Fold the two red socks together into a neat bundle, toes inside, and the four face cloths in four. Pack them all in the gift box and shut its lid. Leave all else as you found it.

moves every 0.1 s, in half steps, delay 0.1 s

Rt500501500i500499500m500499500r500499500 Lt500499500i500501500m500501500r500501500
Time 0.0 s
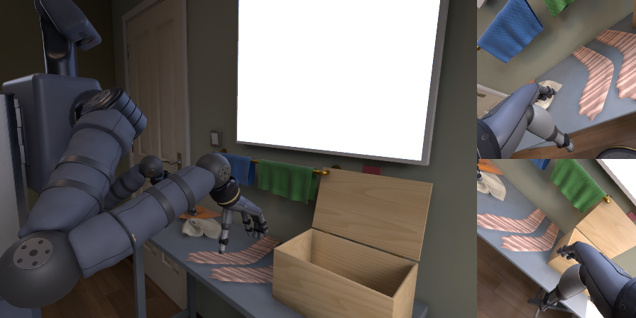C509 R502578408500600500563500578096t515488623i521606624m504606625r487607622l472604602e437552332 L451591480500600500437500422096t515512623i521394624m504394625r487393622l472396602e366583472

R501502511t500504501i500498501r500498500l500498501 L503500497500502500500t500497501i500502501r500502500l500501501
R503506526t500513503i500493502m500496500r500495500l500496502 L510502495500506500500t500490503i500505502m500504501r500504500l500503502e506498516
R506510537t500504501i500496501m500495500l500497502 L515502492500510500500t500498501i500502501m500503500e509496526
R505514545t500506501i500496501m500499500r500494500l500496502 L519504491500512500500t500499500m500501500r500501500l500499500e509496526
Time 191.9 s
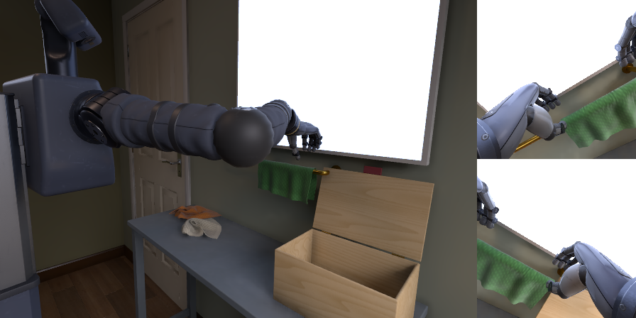C509 R553530468525587543564452560035t515522625i521572626m504572625r487572622l473574609e504512356 L521531502544587523435548441035t515478624i521428625m504428625r487428622l472426609e414507517

R503528509 L507524504
hold
hold
L496498499
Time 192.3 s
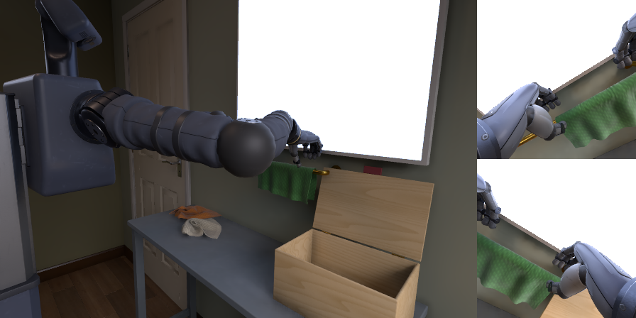C509 R554535470525587543564452560035t515522625i521572626m504572625r487572622l473574609e504514357 L523535503544587523435548441035t515478624i521428625m504428625r487428622l472426609e414509517

R498500499
hold
L502500501
hold
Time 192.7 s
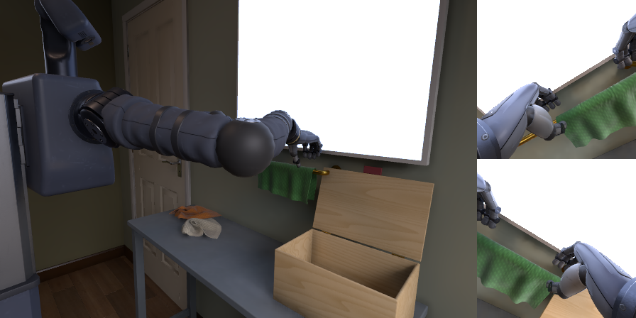C509 R554535470526587543564452560035t515522625i521572626m504572625r487572622l473574609e504514357 L523535503544587523436548441035t515478624i521428625m504428625r487428622l472426609e414509517

hold
hold
R500502500 L499502502
R503506503 L501506502
R503508503 L503508505
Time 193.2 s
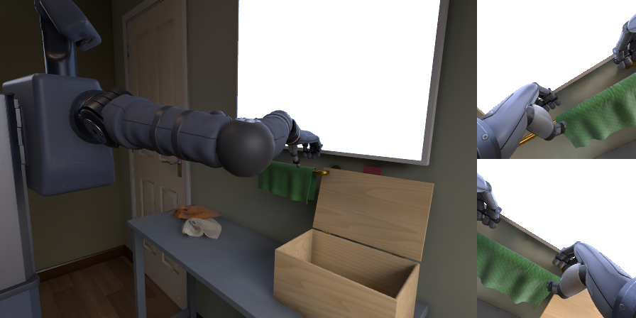C509 R554536470526587543564452560035t515522625i521572626m504572625r487572622l473574609e504514357 L523536503544587523436548441035t515478624i521428625m504428625r487428622l472426609e414509517

R503508503 L503510505
R503510503 L503510505
R503510505 L503510503499500498500
R503508503 L503510503
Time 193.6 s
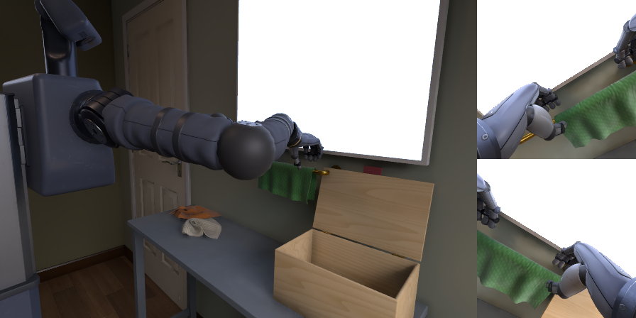C509 R555538470525587543564452560035t515522625i521572626m504572625r487572622l473574609e504515358 L524538504544587523436548441035t515478624i521428625m504428625r487428622l472426609e414510516

R503508503500502500500 L503510505
R503510503 L503508505
R503510503 L503508505
R505508504 L503508505
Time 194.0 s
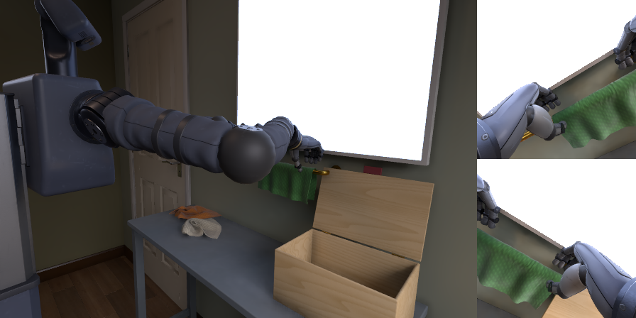C509 R555540471526587542564452560035t515522625i521572626m504572625r487572622l473574609e504517359 L525540505545587522436549440035t515478624i521428625m504428625r487428622l472426609e414512516

R503508505 L503510503
R503508505 L503510503
R503510503 L501510504
R503510503 L501510504
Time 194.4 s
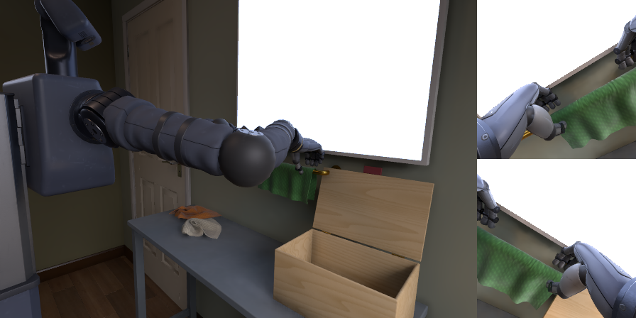C509 R556542472526587542564452559035t515522625i521572626m504572625r487572622l473574609e505519360 L525542506545587522436549440035t515478624i521428625m504428625r487428622l472426609e414513516

R503510503 L503510505
R503508503 L503508503
L501504502
R500502500
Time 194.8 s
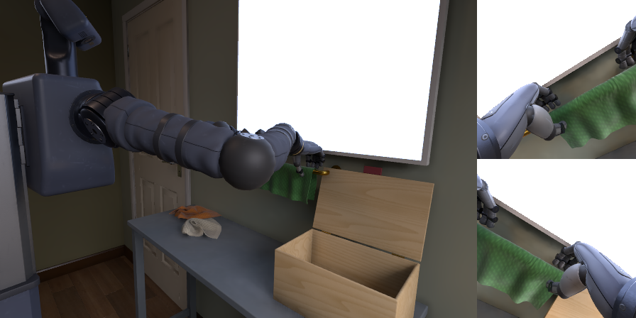C509 R557544473526587542564452559035t515522625i521572626m504572625r487572622l473574609e505520361 L526544507545587522436548440035t515478624i521428625m504428625r487428622l472426609e414514515

hold
hold
Rt500504500i500496500m500497500r500496500l500497500 Lt500498500i500504500m500503500r500504500l500503500
Rt500504499i500497499m500499500l500496500 Li500502500m500501500l500504500
Rt500503500i500497500m500498500r500498500l500498500 Lt500494499i500504499m500502499
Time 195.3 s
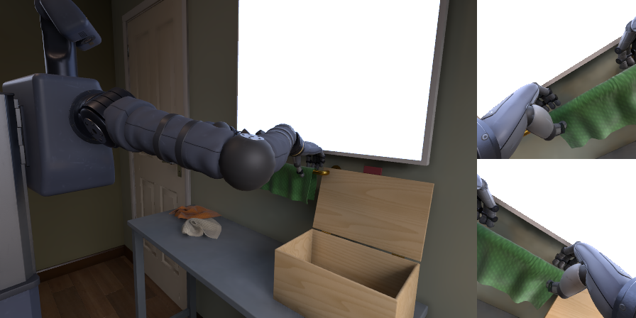C509 R557544473526587542564452559033t515523625i521571626m504571625r487572622l473574609e505520361 L526544507545587522436549440034t515477624i521429625m504429625r487429622l472426609e414514515

Rt500503500i500498500r500496500l500495500 Lt500501500i500501500m499500500
Rt500506499i500496500m500498500r500495500l500495500 Lt500498500i500502500m500501500r500503500l500504500
Rt499500500i500499500r501500500l500499500 Lt500501501i500500501m500501501r500499500l501500500
Rt500498500i500501500r500502500l500502500 Lt500498500i500501500m501500500r500503500l500503500
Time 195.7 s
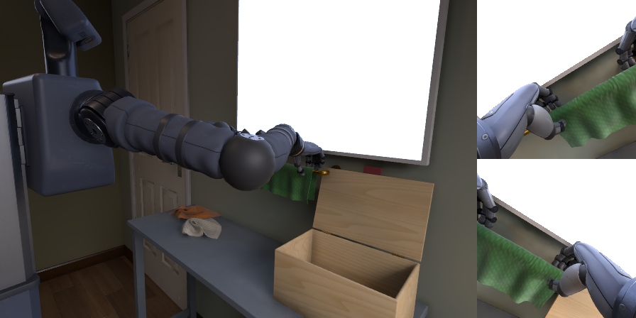C509 R557544473526587542564452559025t515528624i521567625m504569625r487566622l472568609e505520361 L526544507545587522436549440029t515475624i521432625m504430625r487433622l472430609e414514515

Rr500503500l500503500 Lt500500501m500502500r500498500l500498500
Rt500502500i500498500m500497500r500498500l500499500 Lt500497500i500503500m500501500r500505500l500505500
Rm500499500r500494500l500495500 Lt500499500m500502500r500501500l500501500
Rt500502500m500498500r500497500l500498500 Lt500497500r500504500l500504500
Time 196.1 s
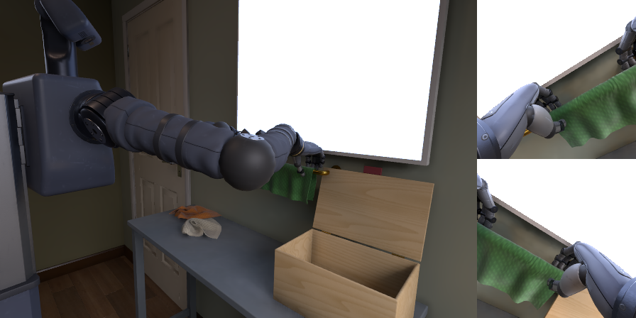C509 R557544473526587542564452559026t515526624i521567625m504568625r488568622l472570609e505520361 L526544507545587522436549440026t515474624i521433625m504432625r487433622l472432609e414514515

Rt500503500i500498500r500495500l500495500 Lt500493499i500503499m500502500r500503500l500503500
Rt500500501i500499500m500498500r500500499l500501500 Lt500499500i500502500m499500500r500502500l500502500
Rt500503499i500497499r500495499l500496500 Lt500496499i500504499m500502500r500503500l500503500
Rt500502500i500496500m500497500 Lt501493498i500506499m500503499r500503500
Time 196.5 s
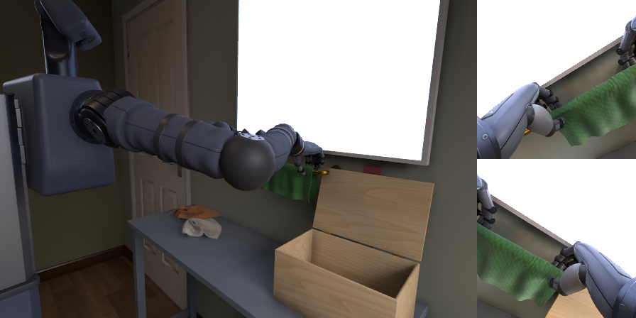C509 R558544473526587542564452559021t515530624i521565626m504566625r488565622l472565609e505520361 L526544507545587522436549440020t515469624i521436625m504433625r487438622l472436609e414514515

Rt500504500i500495500m500495500 Lt501492498i500507498
R498500499i500495500m500495500 Lr500503499l500502500
Rt500505499i500496499m500498499r500498499l500497500 Lt500492498m500501500
Rt501511497i500493498m500496498l500496500
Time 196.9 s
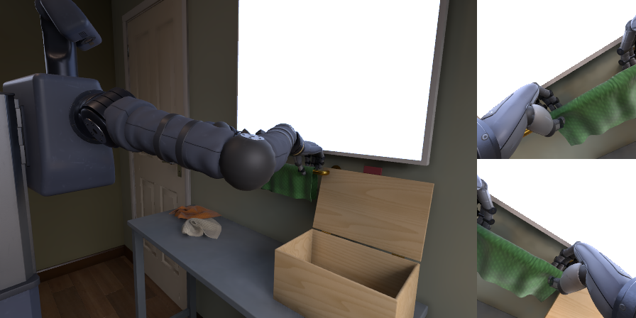C509 R558544473526587543564452559018t515531625i521564626m504563626r487563622l472562609e505520361 L526544507545587522436549440017t515469624i522437625m504436624r487439622l472438609e414514515

Rt501513496i500492497m500495498r500498499l500496500
Lm500501500
Rr500498500
hold
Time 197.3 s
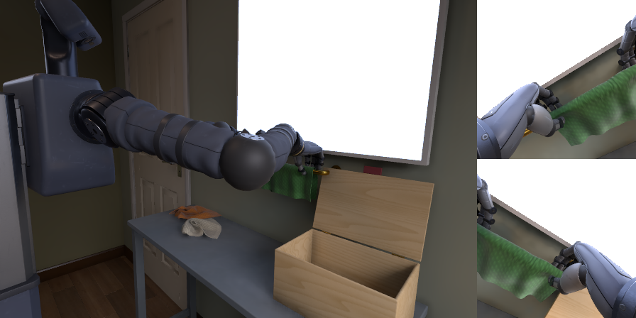C509 R558544473526587542564452560017t515532625i521563626m503563626r487563622l472558609e505520361 L526544507545587522436549440017t515469624i522437625m504436625r487439622l472440609e414514515

hold
hold
hold
Rt501515496i499490498m501494499r501497499 Lt501489497i499508498m500502499r501503499
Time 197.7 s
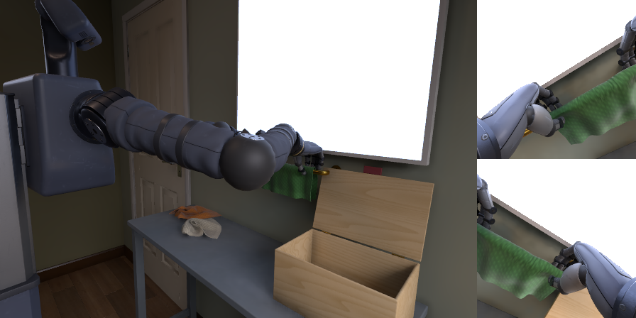C509 R558544473526587542564452560016t515532625i521564626m503563626r487564622l472558609e505520361 L526544507545587522436549440017t515468624i522437625m504436625r487439622l472440609e414514515

R496498499502500501500t502516495i499490497m501494498 L499498498t501488497i499509498
R495498496 L497496497m500503499
R495496496 L495494494t501487496l500501500
R495494496i500489497m500493498 L495492494i500510497e499490502
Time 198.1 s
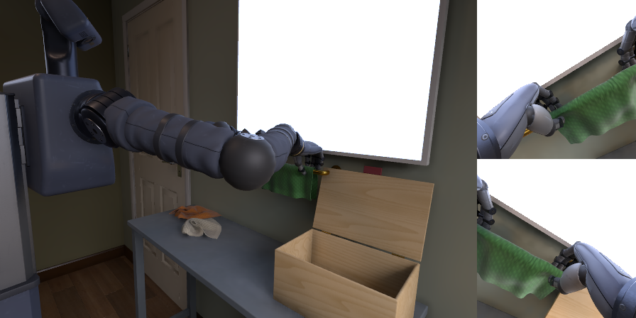C509 R558544473526586543564451559016t515532625i521564626m504564626r488564622l472558609e505520360 L526544507545587522436548440016t515468624i521437626m504436625r488439622l472440609e414514515

R493492496 L495490494m500504499
R493490496 L493490494
R493490496 L495492496
R497496497 L496498499t501493498i499507498m500501500l501501500
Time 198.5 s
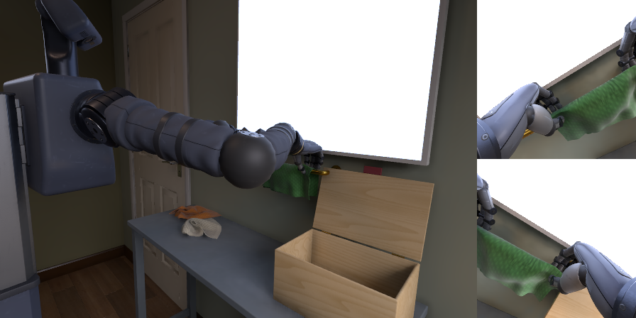C509 R557543472526586543564451559012t515535624i521562626m504563626r488563622l472558609e505519360 L526542506545586522436549441012t515465623i522439625m504438624r488440622l472440609e414512516

R502502501 L499502502m500501500
Rr500499500 Lt500498500i499504499
R501502498 L500500500i500503499l500501500
R501500498l500499500 L500498500t500496499i500504499
